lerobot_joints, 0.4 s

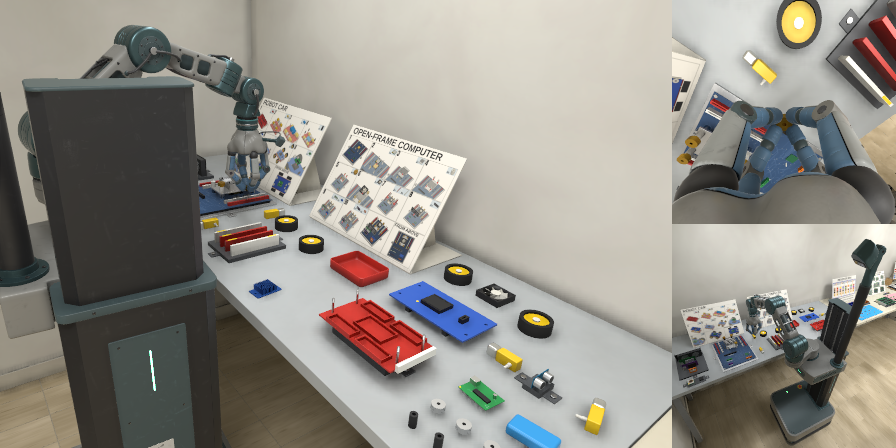R joints -22 100 42 76 0 62 -166, 306 -403 105, 0 0 -100, 5 100 0, 14, tips 0 -16 157, 17 0 157, 0 17 157, -16 0 157. Torso joints 589. Base. Camera -951 126 558, 77 -51 -39, -53 -84 5
{"j1.pos": -21.7, "j2.pos": 100.4, "j3.pos": 42.4, "j4.pos": 75.7, "j5.pos": 0.5, "j6.pos": 61.9, "j7.pos": -166.5, "grip.pos": 9, "thumb_x.pos": 0.0, "thumb_y.pos": -16.1, "thumb_z.pos": 156.7, "index_x.pos": 16.9, "index_y.pos": 0.0, "index_z.pos": 156.7, "middle_x.pos": 0.0, "middle_y.pos": 17.1, "middle_z.pos": 157.1, "ring_x.pos": -16.4, "ring_y.pos": 0.0, "ring_z.pos": 156.7, "t1.pos": 589.3, "forward.pos": 0.0, "left.pos": 0.0, "turn_left.pos": 0.0}

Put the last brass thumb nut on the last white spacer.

{"j1.pos": -21.7, "j2.pos": 100.5, "j3.pos": 42.4, "j4.pos": 75.8, "j5.pos": 0.4, "j6.pos": 61.9, "j7.pos": -166.5, "grip.pos": 0, "thumb_x.pos": 0.0, "thumb_y.pos": 0.7, "thumb_z.pos": 147.6, "index_x.pos": -7.1, "index_y.pos": 0.0, "index_z.pos": 141.6, "middle_x.pos": 0.0, "middle_y.pos": -9.0, "middle_z.pos": 140.8, "ring_x.pos": 8.5, "ring_y.pos": 0.0, "ring_z.pos": 141.4, "t1.pos": 589.3, "forward.pos": 108.2, "left.pos": 1.5, "turn_left.pos": 1.8}
